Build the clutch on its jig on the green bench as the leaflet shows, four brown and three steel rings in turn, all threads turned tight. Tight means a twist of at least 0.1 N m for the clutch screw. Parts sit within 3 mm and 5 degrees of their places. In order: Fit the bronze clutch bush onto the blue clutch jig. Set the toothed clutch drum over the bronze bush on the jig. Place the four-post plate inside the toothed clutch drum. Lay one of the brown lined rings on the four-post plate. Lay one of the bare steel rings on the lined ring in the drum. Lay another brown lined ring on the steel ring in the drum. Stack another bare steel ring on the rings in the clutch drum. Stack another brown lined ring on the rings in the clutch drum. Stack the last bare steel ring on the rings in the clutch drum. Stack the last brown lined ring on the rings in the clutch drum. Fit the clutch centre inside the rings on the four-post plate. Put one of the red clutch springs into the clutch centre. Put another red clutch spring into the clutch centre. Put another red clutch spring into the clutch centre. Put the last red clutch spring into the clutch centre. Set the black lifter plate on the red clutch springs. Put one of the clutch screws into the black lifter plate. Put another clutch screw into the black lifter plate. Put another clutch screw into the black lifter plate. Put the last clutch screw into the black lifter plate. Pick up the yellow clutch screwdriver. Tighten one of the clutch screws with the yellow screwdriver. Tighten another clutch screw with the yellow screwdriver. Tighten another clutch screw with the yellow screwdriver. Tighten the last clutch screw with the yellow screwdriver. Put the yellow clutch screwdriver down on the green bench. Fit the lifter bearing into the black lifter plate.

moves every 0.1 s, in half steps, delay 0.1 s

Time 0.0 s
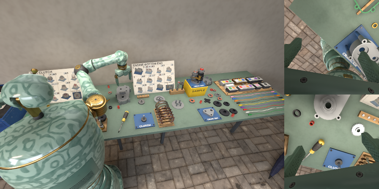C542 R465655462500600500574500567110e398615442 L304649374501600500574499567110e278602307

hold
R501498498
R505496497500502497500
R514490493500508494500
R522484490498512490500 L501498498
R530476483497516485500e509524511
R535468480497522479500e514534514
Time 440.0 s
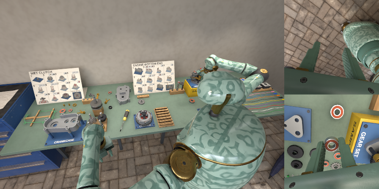C542 R622664462501600501446500584026e687613424 L456675323509599496585495553044e471627256

R369504484497454500500e391630623
R370504493497458503500e365626608
R363500495497458503500e360570586
R364498498500456500500e367512565
R371502498503458500500e382484547
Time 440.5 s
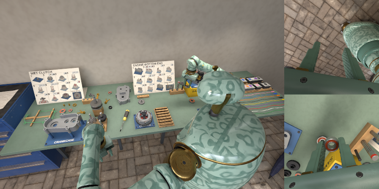C542 R589664459500600499417501556026e659637452 L456675324509600496585495553044e471627256

R391528499502464501500e410488529
R409554496500468503500e432500516
R418562473499466502500e433516511
R416554448500462500500
R407540430500456500500
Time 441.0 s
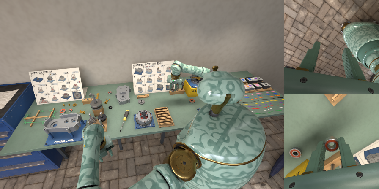C542 R563674456501600500404501527026e635636460 L456675324509599496585495553044e471627256

R401526422500452500500
R402518420499452502500
R402516420499452502500
R401516419499452502500
R399516421500452500500
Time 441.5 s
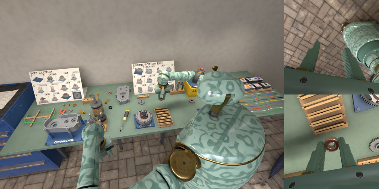C542 R537680435501600500401501484026e608639459 L456675324509599496585495553044e471627256

R399516421500452500500
R399516421499450502500
R404516422500452503500
R411518428500456503500
R437524450499470502500e443516452
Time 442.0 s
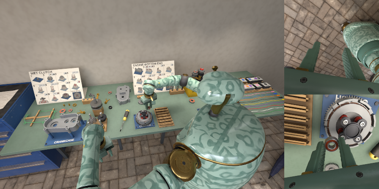C542 R512684415501600501417502444026e579638447 L456675324509599496585495553044e471627256

R467530474499484502500e473524472
R491522492
hold
hold
R500500500
hold
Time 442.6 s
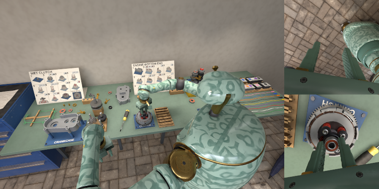C542 R506689409500600501423501436026e571641440 L456675324509599496585495553044e471627256

R497500503497500500500
R496500505495500503500
R497504503
R500506500
R500508500
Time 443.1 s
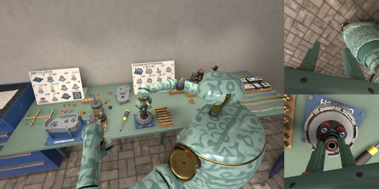C542 R505690410499600498423498436026e572642440 L456675324509599496585495553044e471627256

R501508498
hold
R500508500
R500500500500500500500
hold
hold
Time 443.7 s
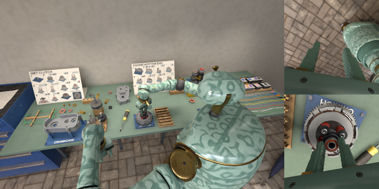C542 R505690410499600498423498436026e572642440 L456675323509599496585495553044e471627256

hold
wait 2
R503500500
R503502500
R504502501
R503502503
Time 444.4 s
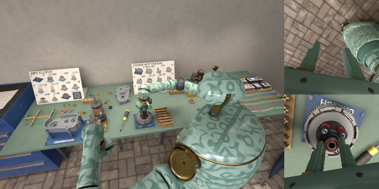C542 R505690410498600498423498436026e572642441 L456675324509599496585495553044e471627256

R500502503
R497502503
R496504502
R497504500
R498504499500500500500
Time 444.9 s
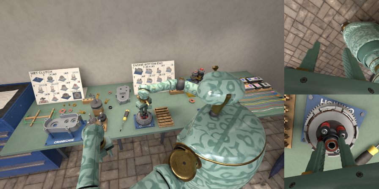C542 R505690410499600498423498436026e572642440 L456675323509599496585495553044e471627256

R500504497
R501504496
hold
R503504500
hold
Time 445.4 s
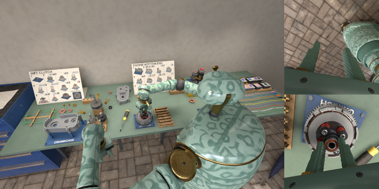C542 R505690410499600498423498436026e572642440 L456675324509599496585495553044e471627256

R502500501
R499500502
hold
hold
hold
R499500502500500500510
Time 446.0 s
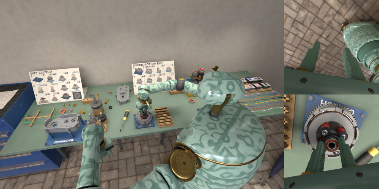C542 R505691410499600498423498436026e572643440 L456675323509599496585495553044e471627256

hold
hold
R501500498
R502486501
R499464504
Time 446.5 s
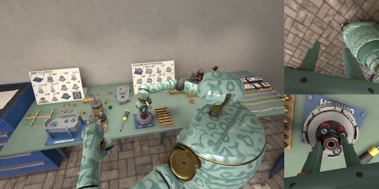C542 R505691410499600498423498436036e572643440 L456675324509599496585495553044e471627256

R491432516
R484404534
R479388547
R477384552
R480400543
